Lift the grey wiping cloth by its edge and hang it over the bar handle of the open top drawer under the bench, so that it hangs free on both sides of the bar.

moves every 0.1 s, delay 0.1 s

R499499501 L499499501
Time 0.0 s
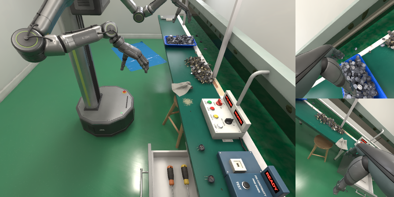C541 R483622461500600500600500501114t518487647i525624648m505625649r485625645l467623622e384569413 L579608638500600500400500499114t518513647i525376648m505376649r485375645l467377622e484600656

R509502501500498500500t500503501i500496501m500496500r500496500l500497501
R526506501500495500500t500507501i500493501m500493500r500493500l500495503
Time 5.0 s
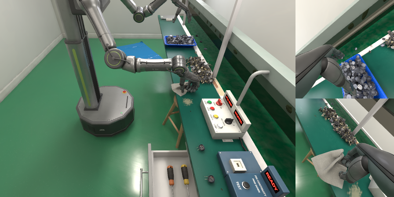C541 R564660461500600500585500553024t518534648i525576649m505574649r485575645l467577630e460602451 L579608638500600500400500499114t518513647i525376648m505376649r485375645l467377622e484600656

Rt500503500i500495500m500495500r500495500l500495500
Rt500503500i500495500m500495500r500495500l501495500
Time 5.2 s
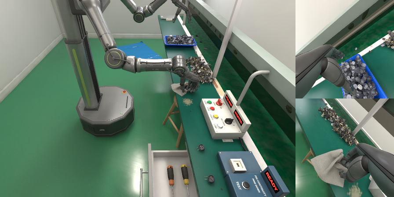C541 R564660461501600500585499553018t518536648i525574649m505571649r485570645l467573630e460602451 L579608638500600500400500499114t518513647i525376648m505376649r485375645l467377622e484600656

Rt500503500i500494500m500495500r500495500l501495500
R498502499t500504501i500494500m500495500r500495500l500495500
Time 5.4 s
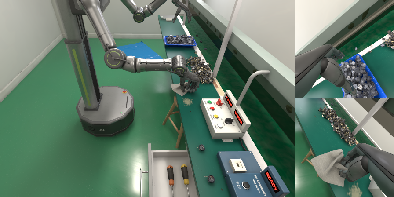C541 R564660461501600500585499553014t518538648i525572650m505568649r485568645l467571630e460602451 L578608638500600500400500499114t518513647i525376648m505376649r485375645l467377622e484600656

Rt500504500i500493499m500495500r500495500l500495500
Rt500505500i500499499m500495500r500495500l500495500
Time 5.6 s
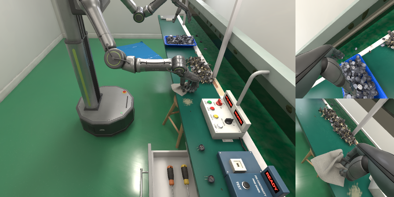C541 R564660461501600500585499553010t518540648i525570650m505565649r485565645l467567630e460602451 L579608638500600500400500499114t518513647i525376648m505376649r485375645l467377622e484600656

Rt500506500m500495500r500494500l500495500
R498503500i500502500m500495500r500495500l500495500
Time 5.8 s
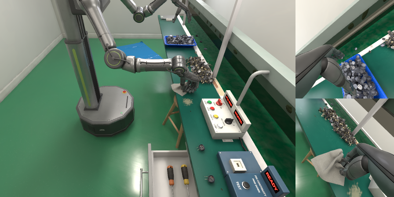C541 R564660461500600500585500553005t518542648i525568649m505562649r485562645l467564630e460602451 L578608638500600500400500499114t518513647i525376648m505376649r485375645l467377622e484600656

Rt500506500m500496500
R499502501t500507499
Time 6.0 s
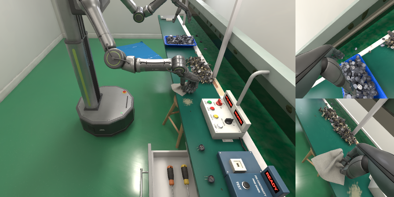C541 R564660461500600500585500553002t518544649i525569649m505559650r485558645l467561630e460602451 L578608638500600500400500499114t518513647i525376648m505376649r485375645l467377622e484600656

Rt500511497i500496499m500497499
R499502500t502526490i499488496m501493496
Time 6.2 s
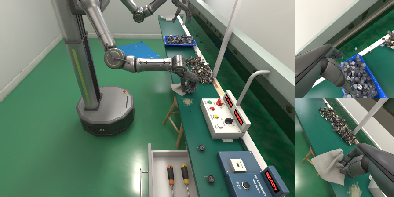C541 R564660461500600500585500553001t518545649i525569649m505559650r485557645l467560630e460602451 L578608638500600500400500499114t518513647i525376648m505376649r485375645l467377622e484600656

Rt504538482i499482493m501489494
Rt504539480i499484493m501488493
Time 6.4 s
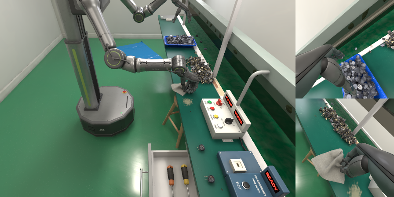C541 R564660461500600500585500553000t519548648i524564648m505559650r485557645l467560630e460602451 L579608638500600500400500499114t518513647i525376648m505376649r485375645l467377622e484600656

hold
Rm501488494
R499501500
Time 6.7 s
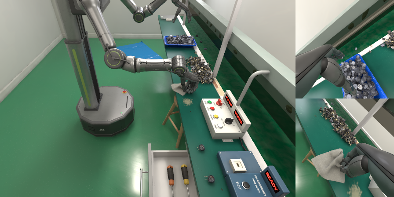C541 R564660461500600500585500553000t519549648i524564648m504559649r485557645l467560630e460602451 L578608638500600500400500499114t518513647i525376648m505376649r485375645l467377622e484600656

hold
hold
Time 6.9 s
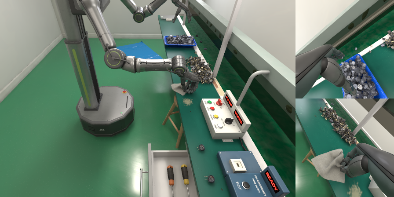C541 R564660461500600500585500553000t519549648i524565648m503558649r485557645l467560630e460602451 L579608638500600500400500499114t518513647i525376648m505376649r485375645l467377622e484600656

R496488499500504499500
R491476497499509499500
R484461490499515498500
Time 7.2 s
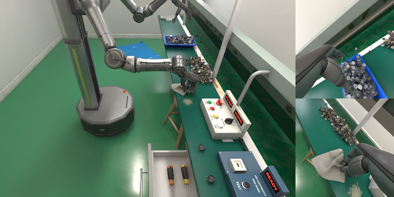C541 R564660461500600500585500552000t519549648i524565648m503558649r485557645l467560630e459602451 L579608638500600500400500499114t518513647i525376648m505376649r485375645l467377622e484600656

R477455484499518497500
R471457474499521496500
